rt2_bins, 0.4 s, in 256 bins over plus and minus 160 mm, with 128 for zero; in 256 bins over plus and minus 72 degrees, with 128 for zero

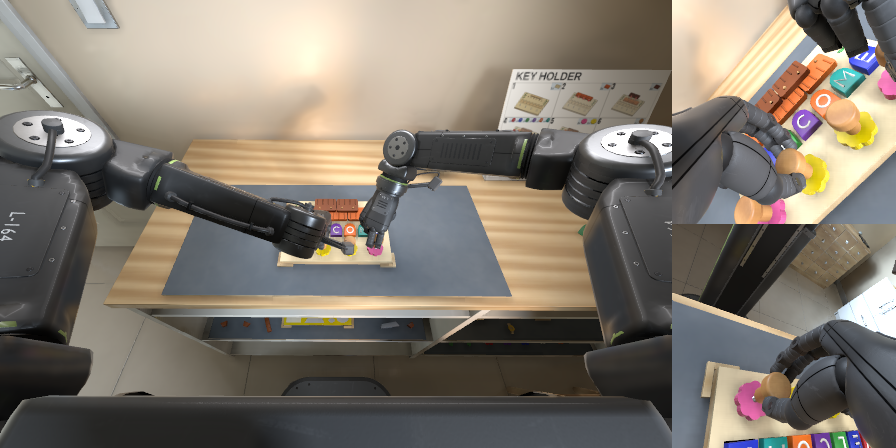R 443 -97 79, 0 0 -100, -86 50 0, 19, tips 12 24 104, 20 55 105, 6 56 104, -9 35 47, -18 35 43. L 444 31 70, 0 0 -100, -99 14 0, 20, tips 12 -23 104, 19 -55 105, 5 -56 105, -9 -36 47, -18 -35 43. Base. Head 0 54. Camera 128 0 570, 59 0 -81, 0 -100 0

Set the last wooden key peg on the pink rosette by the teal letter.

0 128 128 122 128 128 128 240 128 128 128 128 128 128 128 128 128 128 128 128 128 128 128 128 128 128 128 128 128 240 128 128 128 128 128 128 128 128 128 128 128 128 128 128 128 128 128 128 128 128
